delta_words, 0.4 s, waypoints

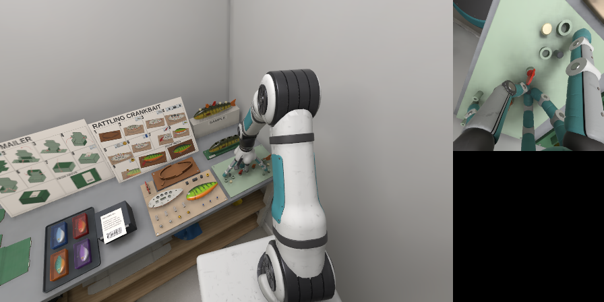R 87 792 576, 0 100 0, -16 0 99, 5, tips 0 -10 147, 102 -33 139, 6 9 147, -7 9 147, -103 -33 138. Base. Camera 814, 0 76 65, 100 0 0

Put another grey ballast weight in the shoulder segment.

R left 2 up 7 away 3 tipaway 0 close 5t500510494i498501501m494492495r506492495l509503506 B500500500
